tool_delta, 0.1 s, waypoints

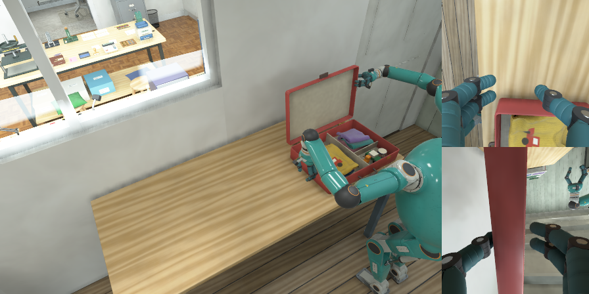R 706 994 1606, -93 1 -36, 36 -8 -93, 40, tips 0 -31 146, 12 27 146, -12 27 146. L 311 1122 1010, -1 100 0, -48 0 88, 50, tips 0 34 146, 12 -33 147, -12 -33 147. Base. Camera 1334, -6 67 74, 100 9 0

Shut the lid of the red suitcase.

R499509498497500497499t500503499i500500500m500500500 L500500500500499500501t500500500i500500500m500500500 B500500500
